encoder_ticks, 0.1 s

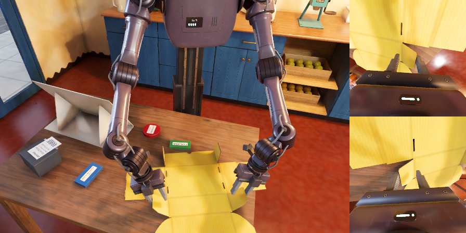R joints 33 18 -13 41 -61 -43 60, 573 -223 51, 12 31 -94, 3 95 32, 45. L joints 37 6 -23 39 -53 -46 64, 582 86 52, 9 -31 -95, 3 95 -31, 45. Torso joints 893. Base. Camera 1071 -226 844, -77 10 -63, 12 99 1
2427,2252,1899,2520,1355,1557,2736,45,2472,2120,1785,2486,1442,1529,2772,45,893,0,0,2048

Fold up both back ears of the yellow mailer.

2375,2249,1914,2640,1337,1543,2801,45,2426,2128,1780,2601,1434,1520,2831,45,893,0,0,2048
